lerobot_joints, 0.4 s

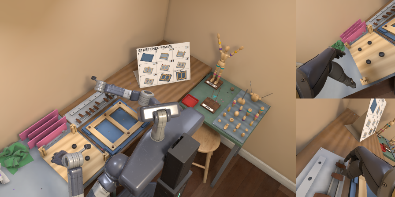R joints 18 70 -65 51 23 -107 117, 634 -278 34, 13 -1 -99, -8 -100 0, 13, tips 15 27 124, 15 66 125, 6 44 75, -10 40 66, -21 39 59. L joints -99 -66 140 129 76 -112 27, 348 321 203, 0 0 -100, -100 0 0, 96, tips 15 12 123, 21 -106 124, 4 -106 125, -13 -107 122, -28 -104 102. Torso joints 501. Base. Camera -335 659 1571, 37 -54 -76, -76 -64 9
{"right_j1.pos": 18.0, "right_j2.pos": 70.3, "right_j3.pos": -65.4, "right_j4.pos": 51.0, "right_j5.pos": 22.7, "right_j6.pos": -107.2, "right_j7.pos": 116.9, "right_grip.pos": 14, "right_thumb_x.pos": 15.3, "right_thumb_y.pos": 26.9, "right_thumb_z.pos": 124.2, "right_index_x.pos": 15.0, "right_index_y.pos": 66.3, "right_index_z.pos": 125.1, "right_middle_x.pos": 6.4, "right_middle_y.pos": 43.5, "right_middle_z.pos": 74.6, "right_ring_x.pos": -9.9, "right_ring_y.pos": 40.4, "right_ring_z.pos": 66.1, "right_little_x.pos": -21.4, "right_little_y.pos": 38.6, "right_little_z.pos": 59.3, "left_j1.pos": -99.3, "left_j2.pos": -66.3, "left_j3.pos": 139.8, "left_j4.pos": 129.1, "left_j5.pos": 76.0, "left_j6.pos": -111.7, "left_j7.pos": 26.7, "left_grip.pos": 100, "left_thumb_x.pos": 15.0, "left_thumb_y.pos": 12.0, "left_thumb_z.pos": 123.1, "left_index_x.pos": 21.1, "left_index_y.pos": -105.7, "left_index_z.pos": 124.2, "left_middle_x.pos": 4.0, "left_middle_y.pos": -106.2, "left_middle_z.pos": 125.3, "left_ring_x.pos": -12.5, "left_ring_y.pos": -106.9, "left_ring_z.pos": 121.5, "left_little_x.pos": -28.1, "left_little_y.pos": -104.4, "left_little_z.pos": 102.2, "t1.pos": 500.6, "forward.pos": 0.0, "left.pos": 0.0, "turn_left.pos": 0.0}

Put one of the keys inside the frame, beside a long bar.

{"right_j1.pos": 18.6, "right_j2.pos": 67.7, "right_j3.pos": -66.1, "right_j4.pos": 51.5, "right_j5.pos": 21.4, "right_j6.pos": -104.2, "right_j7.pos": 117.0, "right_grip.pos": 14, "right_thumb_x.pos": 15.1, "right_thumb_y.pos": 26.3, "right_thumb_z.pos": 124.1, "right_index_x.pos": 15.5, "right_index_y.pos": 66.5, "right_index_z.pos": 125.2, "right_middle_x.pos": 6.3, "right_middle_y.pos": 43.5, "right_middle_z.pos": 74.7, "right_ring_x.pos": -9.9, "right_ring_y.pos": 40.5, "right_ring_z.pos": 66.3, "right_little_x.pos": -21.2, "right_little_y.pos": 38.6, "right_little_z.pos": 59.2, "left_j1.pos": -99.3, "left_j2.pos": -66.3, "left_j3.pos": 139.8, "left_j4.pos": 129.1, "left_j5.pos": 76.0, "left_j6.pos": -111.7, "left_j7.pos": 26.7, "left_grip.pos": 100, "left_thumb_x.pos": 15.0, "left_thumb_y.pos": 12.0, "left_thumb_z.pos": 123.1, "left_index_x.pos": 21.1, "left_index_y.pos": -105.7, "left_index_z.pos": 124.2, "left_middle_x.pos": 4.0, "left_middle_y.pos": -106.2, "left_middle_z.pos": 125.3, "left_ring_x.pos": -12.5, "left_ring_y.pos": -106.9, "left_ring_z.pos": 121.5, "left_little_x.pos": -28.1, "left_little_y.pos": -104.4, "left_little_z.pos": 102.2, "t1.pos": 500.6, "forward.pos": 0.0, "left.pos": -0.1, "turn_left.pos": 0.0}
